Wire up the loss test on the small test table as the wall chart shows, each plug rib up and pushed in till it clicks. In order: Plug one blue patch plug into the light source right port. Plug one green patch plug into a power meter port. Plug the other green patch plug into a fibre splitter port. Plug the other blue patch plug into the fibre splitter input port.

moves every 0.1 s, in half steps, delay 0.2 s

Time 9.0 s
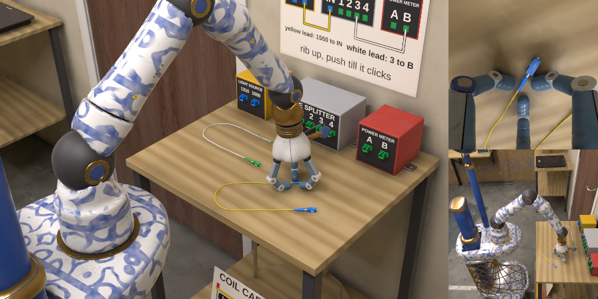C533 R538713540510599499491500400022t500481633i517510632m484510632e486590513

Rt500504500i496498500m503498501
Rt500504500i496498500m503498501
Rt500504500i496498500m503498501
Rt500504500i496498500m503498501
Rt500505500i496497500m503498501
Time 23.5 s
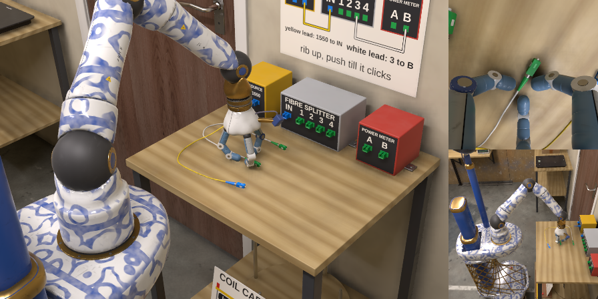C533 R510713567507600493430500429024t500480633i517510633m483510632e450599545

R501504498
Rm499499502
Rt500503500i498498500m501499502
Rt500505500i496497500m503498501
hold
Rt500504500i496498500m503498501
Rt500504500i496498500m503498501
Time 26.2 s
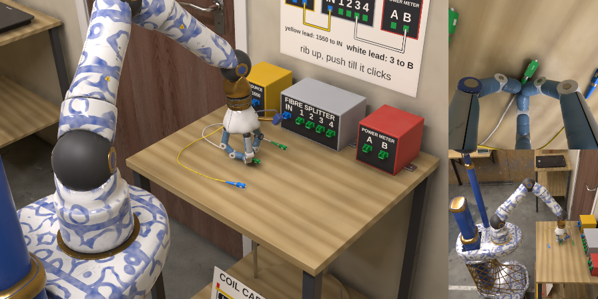C533 R510711567507599493430500429003t500488632i503504633m491505631e449597543

R500478500
hold
R500500500
hold
R503500499
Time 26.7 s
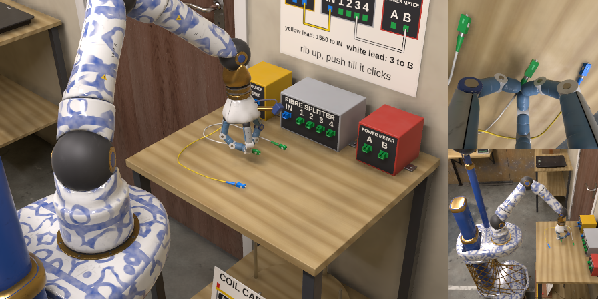C533 R510705567508599492430500429003t500488632i503504633m491505631e447595542

R517496501500498500500
R537490500501494503500
R565482488502476505500
R587478473502456505500
R593478463502446505500
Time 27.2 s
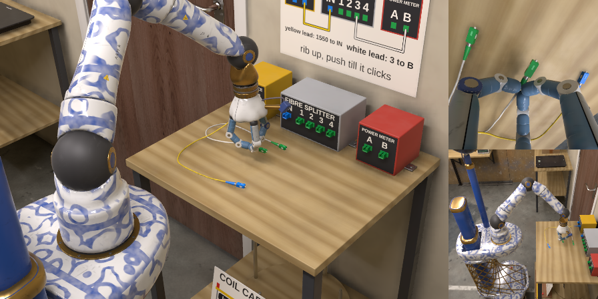C533 R518703566506600493436499423003t500488632i503504633m491505631e454595541

R588482460504444506500
R581484460504444506500
R577486460505444504500
R577488460505442504500
R577488460505444504500
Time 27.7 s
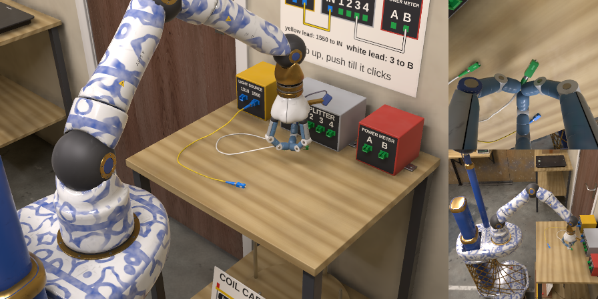C533 R541698556503600498483499401003t500488632i503504633m491505631e474595532

R578490458506444502500
R576494458507442503500
R577498456508442501500
R578502456508444501500
R578510458508448501500
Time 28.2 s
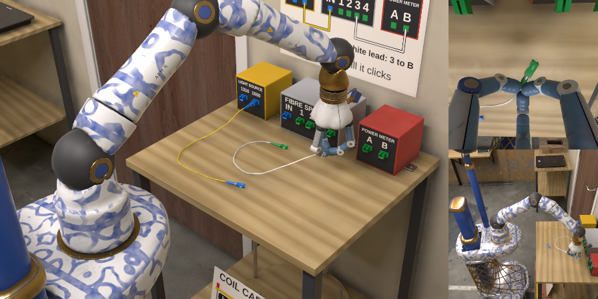C533 R562697545498600504537504407003t500488632i503504633m491505631e492601521

R572518462506454500500
R553522472505466498500
R532520485505478498500
R516512493
hold
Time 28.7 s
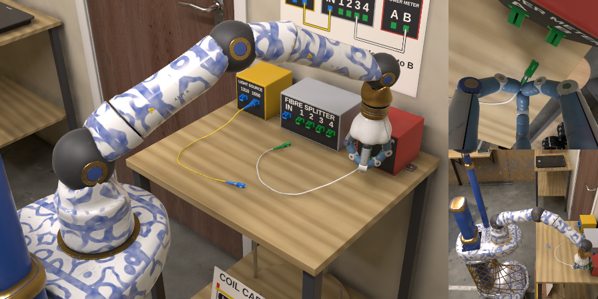C533 R578701536496600508568509427003t500488632i503504633m491505631e506614512

R500500500
hold
hold
hold
hold
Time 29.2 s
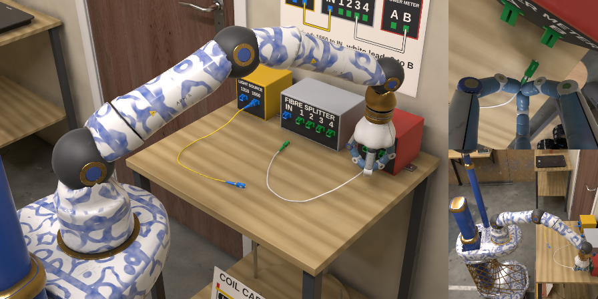C533 R579702536496600508569509428003t500488632i503504633m491505631e507614512

R505500509502500496500
R511500515503500493500
R511500515503500493500
R510500513
R509500510
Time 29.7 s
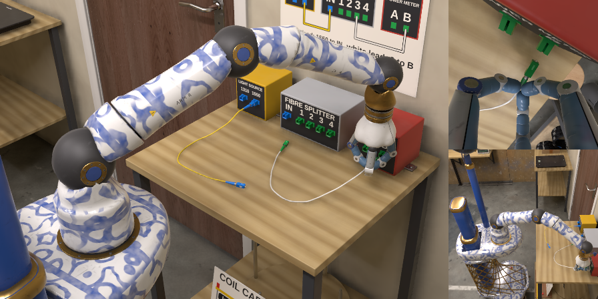C533 R581702539500600510569507428003t500488632i503504633m491505631e506614513

R508500507
R507498505503500497500
R505496504507502494500
R503496503507502492500
R503496503508500490500
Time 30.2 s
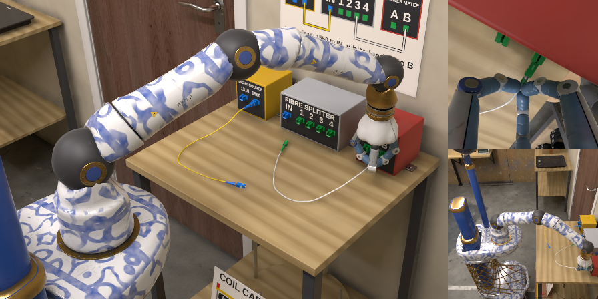C533 R583701541502599512569507428002t500488632i503504633m491505631e507615513

R503498503513500488500
R503498503519502484500
R500500500521502480500
R500498500522502479500
R500498500521502480500
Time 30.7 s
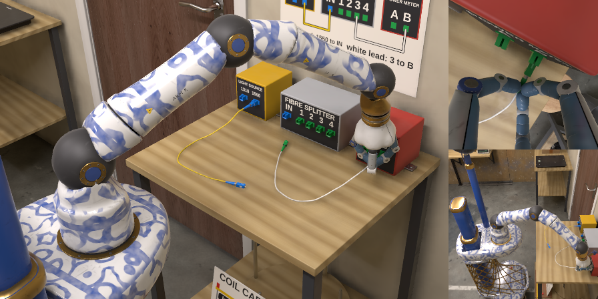C533 R583701541515596526569508428002t500487633i503504632m491505631e503605508

R501498498518502482500
R501498498512502487500
hold
Ri497496497
R500500500
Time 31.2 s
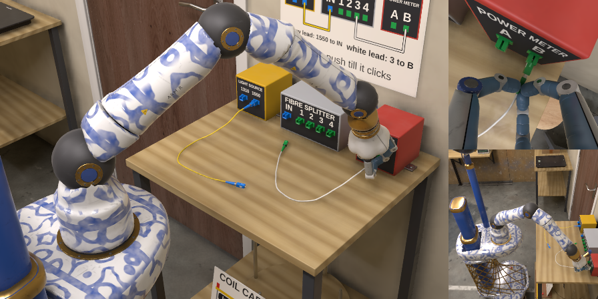C533 R584701542528589537569509428003t500487633i503504632m491505631e502599501

R500500500500498500500t500506497i494495495m505498497
R500500500500490500500t500511493i489491489m511494492
R502500501500480500500t500512492i487490487m513493490
R503500499500476500500t500513491i486489486m515492489
R503500499502478501500t500514490i485489484m516492487
R504500502502486501500i484488484
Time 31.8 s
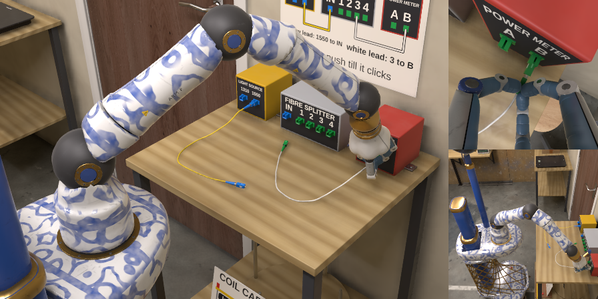C533 R584701542525589539575508434002t500488633i502504632m491504631e503600499

R507498505500494500500t500514489i484488483m517492485
R510498508t500515489i483487483
R513500512i483487482m518492485
R513498512t500516488i483487481m519491484
R513498512t500517487i483487480m520491483
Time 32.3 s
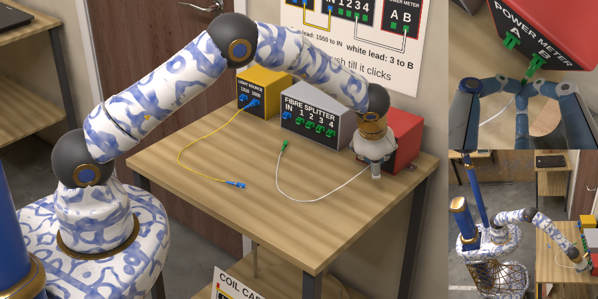C533 R584701542519589542582509443001t500488633i501504632m491503631e506603497

hold
hold
hold
R508498506
R505498504
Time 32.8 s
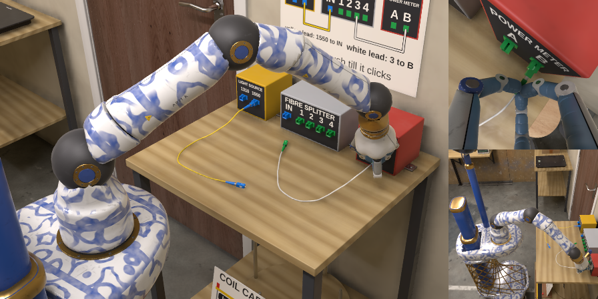C533 R585701543519589542582509443001t500488633i500503632m490503632e506604498

R502498501
R500498500
R499498497
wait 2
R500498500t500515489i485488483m518492485
Rt500506494i497495492m509498493
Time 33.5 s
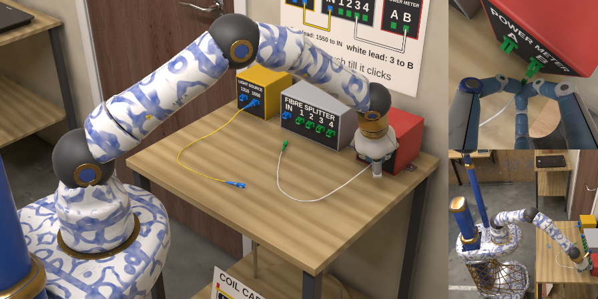C533 R585701543520589542582509443001t500489633i501504632m490503632e506603498

Rt500495499i511503499m497505499
Rt500491501i516506501m493507501
R499498497t500490501i516506501m492507502
R495498496t500494501i511505502m494504502
R494494493t500499500i504502501
R494490493
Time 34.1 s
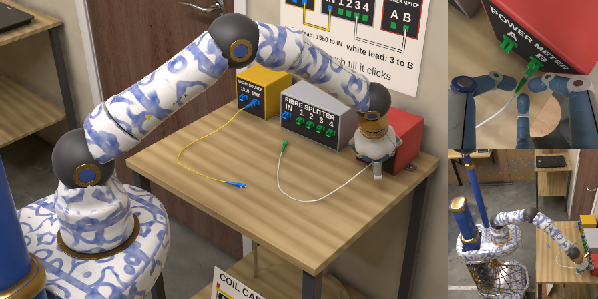C533 R585701542520589542582509443023t500479633i516509632m484510632e506603498

hold
R498498499
hold
hold
R482476501
R462454504495500496500
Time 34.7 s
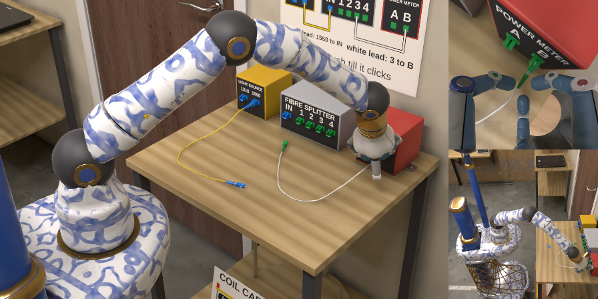C533 R584700542520589542582509443024t500480633i517510633m483510632e505601497

R433448520483502478500
R414456540472502463500
R404470556473496465500
R405486563480488479500
R410504567482482501500
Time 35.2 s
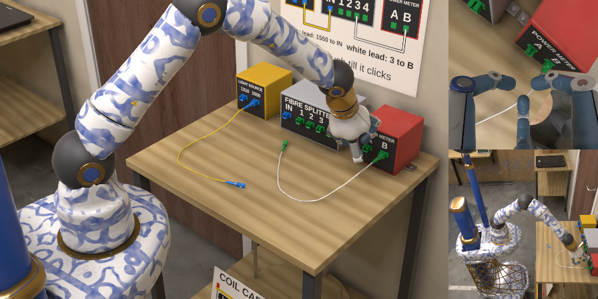C533 R569689547537588530581486443024t500480633i517510633m483510632e483583506

R414514573483478521500
R418528572480478533500
R425538567477478536500
R434546560478482532500
R446548547483488525500
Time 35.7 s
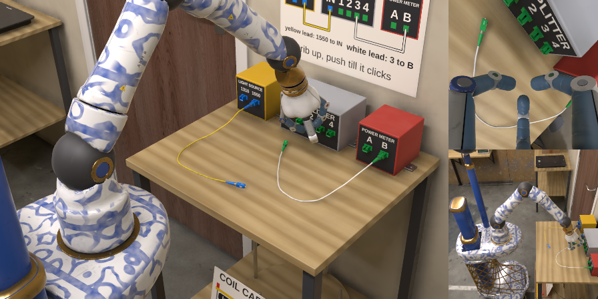C533 R545693565522595521591488461024t500480633i517510633m483510632e475586521

R464542531489492517500
R478532517494496510500
R488518508
hold
R500500500
